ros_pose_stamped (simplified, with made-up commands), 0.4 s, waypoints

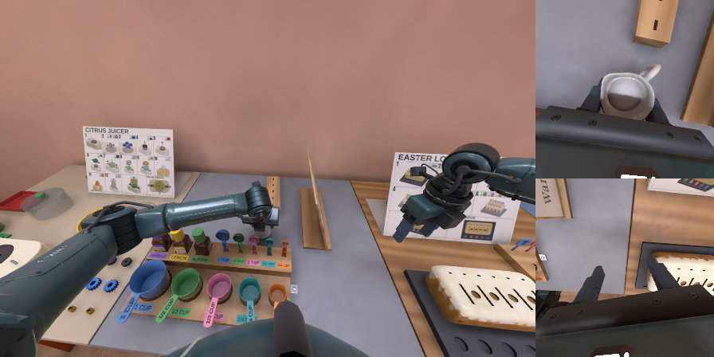R 417 -328 185, -1 0 -100, 30 -95 0, 71. L 510 64 57, 38 1 -92, 1 -100 0, 55. Base. Head 5 38. Camera 116 8 568, 79 7 -61, 9 -100 0
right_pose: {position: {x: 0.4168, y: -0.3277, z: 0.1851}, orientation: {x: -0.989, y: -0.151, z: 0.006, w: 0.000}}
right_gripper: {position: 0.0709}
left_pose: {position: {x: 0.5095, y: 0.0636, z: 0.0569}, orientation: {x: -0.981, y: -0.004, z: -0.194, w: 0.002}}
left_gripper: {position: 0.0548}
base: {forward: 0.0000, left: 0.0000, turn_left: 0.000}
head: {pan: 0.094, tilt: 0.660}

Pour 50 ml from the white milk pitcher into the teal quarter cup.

right_pose: {position: {x: 0.4166, y: -0.3278, z: 0.1852}, orientation: {x: -0.989, y: -0.151, z: 0.005, w: 0.000}}
left_pose: {position: {x: 0.5045, y: 0.0611, z: 0.1293}, orientation: {x: -0.983, y: -0.023, z: -0.180, w: -0.016}}
left_gripper: {position: 0.0453}
base: {forward: 0.0001, left: 0.0000, turn_left: 0.000}
